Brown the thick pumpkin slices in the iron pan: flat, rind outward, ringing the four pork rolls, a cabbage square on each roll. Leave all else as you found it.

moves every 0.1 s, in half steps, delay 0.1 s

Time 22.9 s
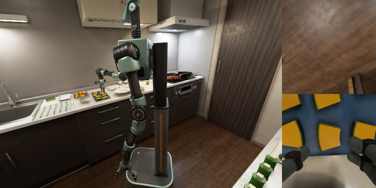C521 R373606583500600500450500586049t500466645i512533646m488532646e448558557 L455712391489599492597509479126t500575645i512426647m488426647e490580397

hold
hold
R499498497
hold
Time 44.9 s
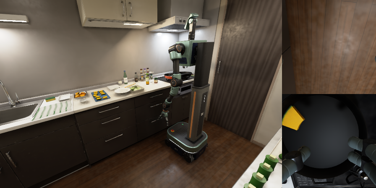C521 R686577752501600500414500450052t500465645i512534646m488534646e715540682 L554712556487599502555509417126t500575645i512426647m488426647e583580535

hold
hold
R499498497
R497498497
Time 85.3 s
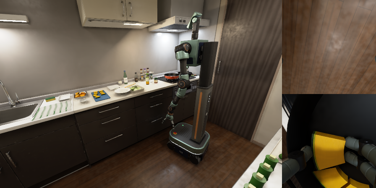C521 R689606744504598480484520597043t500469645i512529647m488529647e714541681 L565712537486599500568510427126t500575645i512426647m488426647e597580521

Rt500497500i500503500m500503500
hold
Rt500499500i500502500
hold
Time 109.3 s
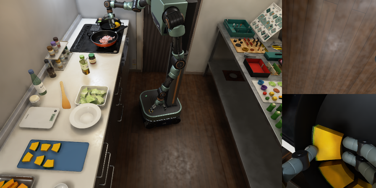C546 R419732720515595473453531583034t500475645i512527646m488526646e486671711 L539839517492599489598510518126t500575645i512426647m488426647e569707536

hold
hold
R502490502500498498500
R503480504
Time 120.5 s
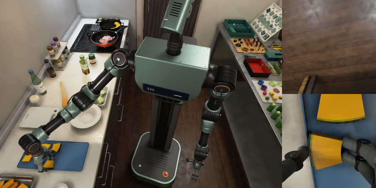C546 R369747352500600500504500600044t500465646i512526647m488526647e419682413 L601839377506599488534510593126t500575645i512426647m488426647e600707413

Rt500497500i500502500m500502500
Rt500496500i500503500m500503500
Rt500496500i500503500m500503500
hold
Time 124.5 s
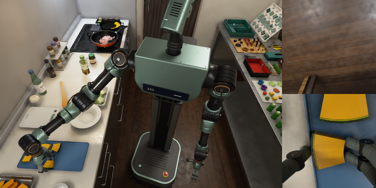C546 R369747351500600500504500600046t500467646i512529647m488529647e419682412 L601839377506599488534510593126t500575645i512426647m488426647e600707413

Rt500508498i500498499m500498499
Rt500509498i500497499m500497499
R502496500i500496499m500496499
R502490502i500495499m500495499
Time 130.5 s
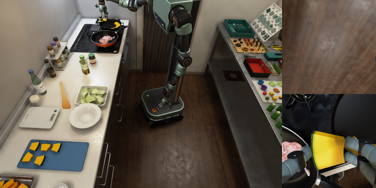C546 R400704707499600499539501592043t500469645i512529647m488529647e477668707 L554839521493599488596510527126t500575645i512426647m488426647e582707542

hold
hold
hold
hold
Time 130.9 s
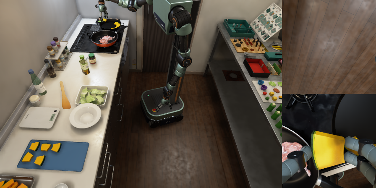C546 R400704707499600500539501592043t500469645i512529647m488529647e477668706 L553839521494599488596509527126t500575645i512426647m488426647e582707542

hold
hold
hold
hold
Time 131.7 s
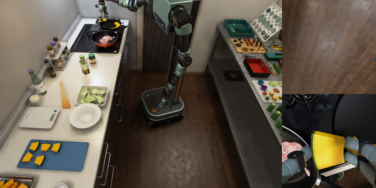C546 R400704707499600500539501592043t500469645i512529647m488529647e477668707 L553839521494599488596510527126t500575645i512426647m488426647e582707542

R512550541480464501500
R514566555477458506500
R514556551481472507500
R512534537487490506500
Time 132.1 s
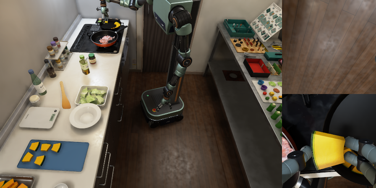C546 R402715715500599486515513598043t500469645i512528646m488529647e480666711 L553839521494599488596510527126t500575645i512426647m488426647e582707542

R509514519
hold
hold
R502496498
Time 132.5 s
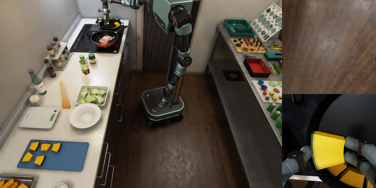C546 R403720720498598480510520597043t500469645i512528646m488529647e482665713 L553839521494599488596510527126t500575645i512426647m488426647e582707542

hold
hold
hold
R510510499
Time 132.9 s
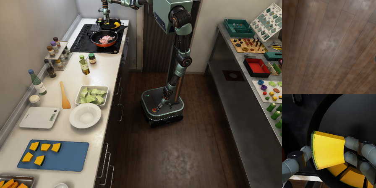C546 R403720720498598481511520598043t500469645i512528646m488529647e481665713 L553839521494599488596510527126t500575645i512426647m488426647e582707542

R516526498500502500500
R516534500498504500500
R516536500498504500500
R510534499
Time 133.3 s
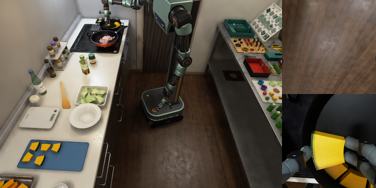C546 R405725720498598480512520597043t500469645i512528646m488529647e484667714 L553839521494599488596510527126t500575645i512426647m488426647e582707542

R506532497
R502520498
R502510500t500504500i500496499
Rt500501500i500499500m500498500
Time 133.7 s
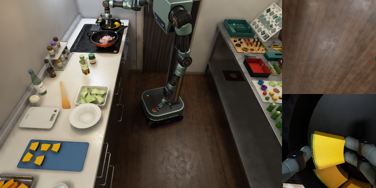C546 R406732720498598480513521597043t500469645i512528646m488529647e484669712 L553839521494599488596509527126t500575645i512426647m488426647e582707542

Rt500499500i500501500m500501500
Rt500498500i500503500m500503500
Ri500503500m500503500
hold
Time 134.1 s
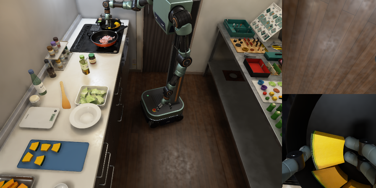C546 R406733720498598480513520597046t500467645i512530647m488530647e484669712 L553839521494599488596510527126t500575645i512426647m488426647e582707542

hold
R504494497490500501500
R503490495482500505500i500499500m500499500
R503492493484500504500t500504500i500497500m500497500
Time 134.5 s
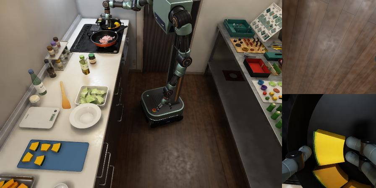C546 R406733720497597477513523596048t500466645i512531647m488531647e484669712 L553839521494599488596509527126t500575645i512426647m488426647e582707542

R507494493490500501500t500505499i500496499m500496499
R509496493t500501500i500499500m500499500
R509498493t500503500i500497500m500497500
R507500493
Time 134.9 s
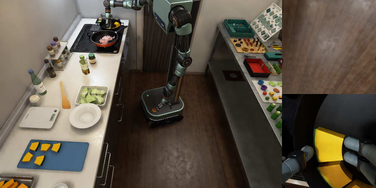C546 R407732719496595469512531594042t500470645i512529646m488529646e485668714 L553839521494599488596510527126t500575645i512426647m488426647e582707542

R505498495t500502500i500499500m500499500
R506498497t500505499i500496499m500496499
Rt500501500i500499500m500499500
Rt500504500i500497500m500497500
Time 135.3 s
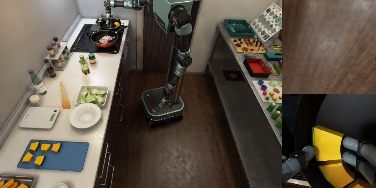C546 R408732718496595469512531594037t500472645i512527646m488526646e486668714 L553839521494599488596510527126t500575645i512426647m488426647e582707542

Rt500501500i500500501m500500501
Rt500504500i500497500m500497500
Rt500498500i500501500m500501500
Ri500501500
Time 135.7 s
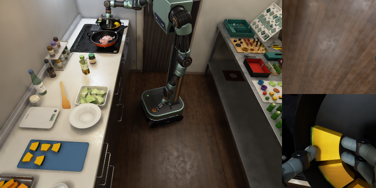C546 R408732718496595469512531594032t500475645i512525647m488525647e486668714 L553839521494599488596510527126t500575645i512426647m488426647e582707542

Ri500501500
hold
R502494500
R502486502498502500500
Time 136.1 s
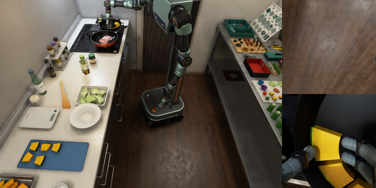C546 R408732718496595469512531594035t500473645i512525646m488526646e486668714 L553839521494599488596510527126t500575645i512426647m488426647e582707542

R503474504
R505458503
R504450501504490501500t500497500i500503500m500503500
R501452496511464506500
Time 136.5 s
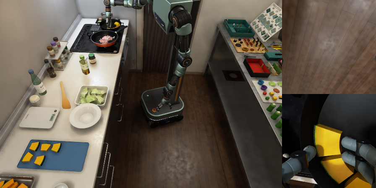C546 R407727718495595468513532594035t500473645i512525646m488526646e487666716 L553839521494599488596509527126t500575645i512426647m488426647e582707542

R501460494514440512500t500494500i500506500m500506500
R501466494515424516500
R501474496511420517500t500495500i500506500m500506500
R502474498511416517500
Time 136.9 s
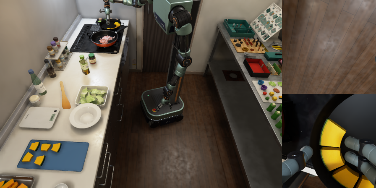C546 R407719718499597476473523594046t500468645i512530647m488531647e486664717 L553839521494599488596509527126t500575645i512426647m488426647e582707542

R504474497510416515500
R504472497510414515500m500501500
R502472498510414513500
R502474500512416510500
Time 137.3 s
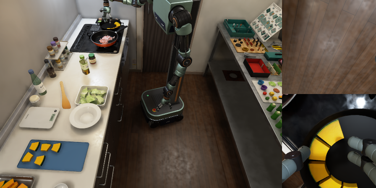C546 R407714718500599484420510559052t500465645i512534646m488534646e486663718 L553839521494599488596510527126t500575645i512426647m488426647e582707542

R502474498512414510500
R504474499509414509500
R504474499509414505500
R504474499511414504500
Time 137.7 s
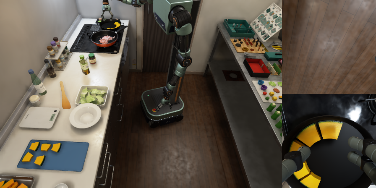C546 R407709718501600492400501500052t500465645i512534646m488534646e485662718 L553839521494599488596509527126t500575645i512426647m488426647e582707542

R504476497509426505500
R504482499506444501500
R504488499504464499500
R502494498502484500500
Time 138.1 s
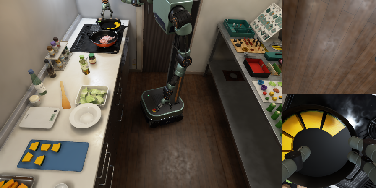C546 R408704718501600499415500447052t500465645i512534646m488534646e485662718 L553839521494599488596510527126t500575645i512426647m488426647e582707542

hold
hold
R504496499
hold
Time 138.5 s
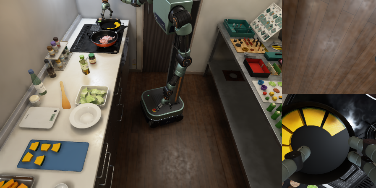C546 R407704718501600500420501441052t500465645i512534646m488534646e485662717 L553839521494599488596509527126t500575645i512426647m488426647e582707542

hold
B504502504
B510506511
B517510518
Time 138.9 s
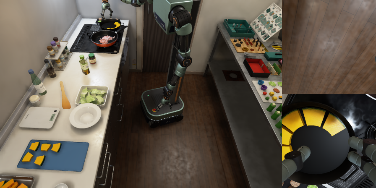C546 R407704718501600500420501440052t500465645i512534646m488534646e484662717 L553839521493599488596510527126t500575645i512426647m488426647e582707542

B522513524
B528516530
B533520536
B537523541
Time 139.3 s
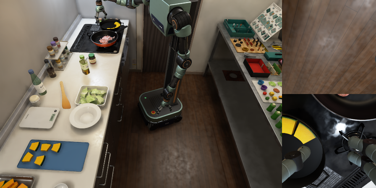C546 R392704698501600500424501435052t500465645i512534646m488534646e469662703 L553839512494599487593510534126t500575645i512426647m488426647e579707535

B542526547
B545528551
B549531555
B552533559
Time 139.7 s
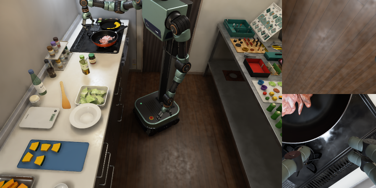C546 R368704657501600500434501425052t500465645i512534646m488534646e443662672 L553839495496599487588510547126t500575645i512426647m488426647e576707522

B556535563
B557536564
B559538566
B559538567
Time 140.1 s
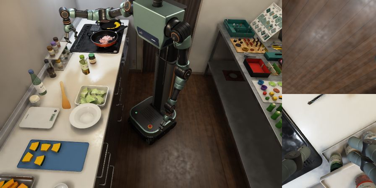C546 R344704596501600500449501414052t500465645i512534646m488534646e415662626 L556839472499599486577510563126t500575645i512426647m488426647e574707503

B560539568
B559539568
B560539568
B557536565
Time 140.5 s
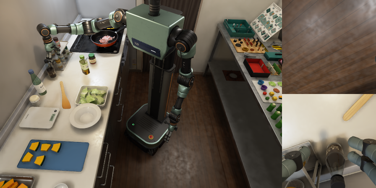C546 R332704526501600500468501405052t500465645i512534646m488534646e396662570 L566839449502599486563510577126t500575645i512426647m488426647e577707483

B556536564
B553534560
B550531555
B547529553
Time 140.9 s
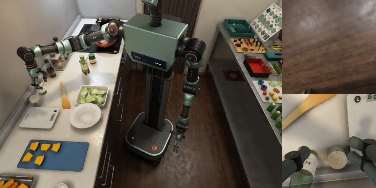C546 R334704459501600501487501401052t500465645i512534646m488534646e389662515 L578839429504599487547509588126t500575645i512426647m488426647e583707465

B542526548
B539524544
B534521537
B529517532
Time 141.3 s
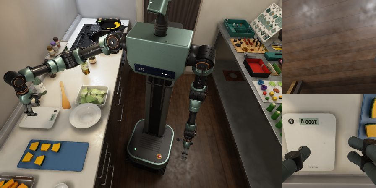C546 R345704409501600501503501400052t500465645i512534646m488534646e390662472 L591839416506599488533509594126t500575645i512426647m488426647e590707452

B523514526
B517510519
B512507513
B506503507
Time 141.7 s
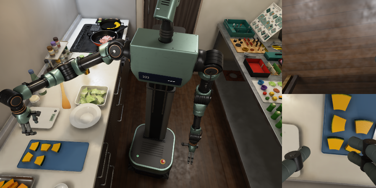C546 R355704381501600501511501401052t500465645i512534646m488534646e394662449 L599839409507599489525509596126t500575645i512426647m488426647e594707445

hold
hold
hold
hold
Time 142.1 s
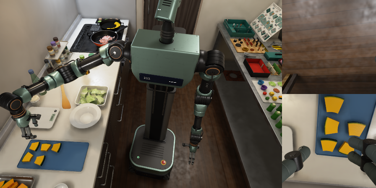C546 R356704378501600501512501401052t500465645i512534646m488534646e395662445 L600839409507599488523510597126t500575645i512426647m488426647e595707444

hold
hold
hold
hold
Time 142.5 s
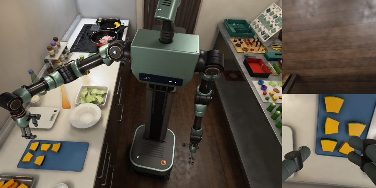C546 R356704378501600501512501401052t500465645i512534646m488534646e395662445 L600839408507599489524509597126t500575645i512426647m488426647e595707444

R500512502500502500500
R499530496500506500500
R497558492498512500500
R497580490498516500500
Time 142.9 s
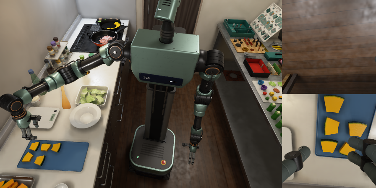C546 R355707378501600501510501401052t500465645i512534646m488534646e396663444 L600839408507599488524510597126t500575645i512426647m488426647e595707444

R499594494498516502500
R503588495498514502500
R504566499500510502500
R504538501500506502500
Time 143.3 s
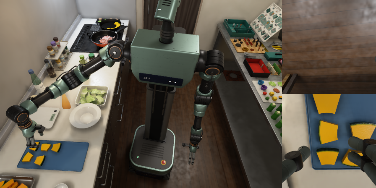C546 R355727376501600500498500400052t500465645i512534646m488534646e400671441 L599839408507599488524509597126t500575645i512426647m488426647e595707444

R504516501
hold
R502498502
hold
